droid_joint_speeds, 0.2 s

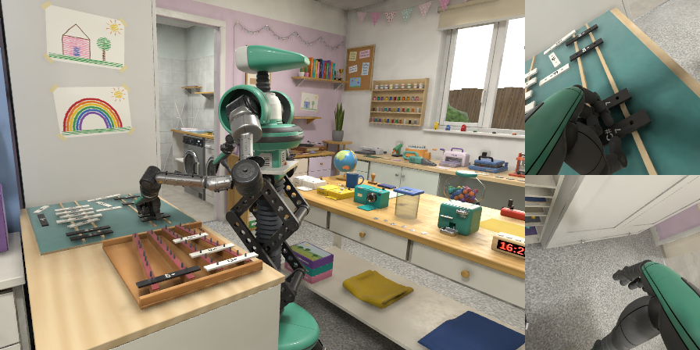R joints -15 8 0 138 0 -97 0, 316 -242 64, -24 -14 -96, 97 1 -24, 96, tips 15 -12 123, 21 106 124, 4 106 125, -13 107 122, -28 104 102. L joints -29 37 26 111 77 -69 -42, 312 363 13, -10 -17 -98, -84 54 -1, 7, tips 18 -30 107, 18 -62 108, 6 -43 71, -10 -40 62, -21 -39 56. Torso joints 321. Base. Camera -434 1376 442, 30 -93 -20, -95 -31 3

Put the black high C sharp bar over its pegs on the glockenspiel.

[0.00, 0.00, 0.00, 0.00, 0.00, 0.00, 0.00, 0.00, 0.000, 0.000, 0.000, 0.000, 0.000, 0.000, 0.000, 0.000, 0.000, 0.000, 0.000, 0.000, 0.000, 0.000, 0.000, 0.00, 0.00, 0.00, 0.00, 0.00, 0.00, 0.00, 1.00, 0.000, -0.011, -0.004, 0.000, 0.005, -0.004, 0.000, 0.000, -0.009, 0.000, -0.002, -0.005, 0.000, -0.003, -0.007, 0.000, 0.000, 0.000, 0.00]
